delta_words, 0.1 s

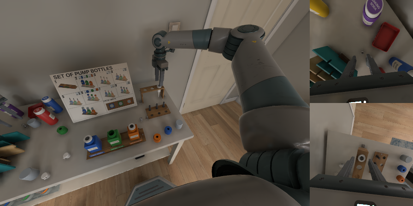R 32 430 591, 1 100 0, 39 0 -92, 56. L -794 507 316, 1 100 0, 31 0 95, 42. Base. Camera 1383, 1 74 67, 100 -1 0

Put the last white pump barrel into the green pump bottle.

R right 0 L left 7 down 17 away 4 ccw 1 tipleft 1 B500500500
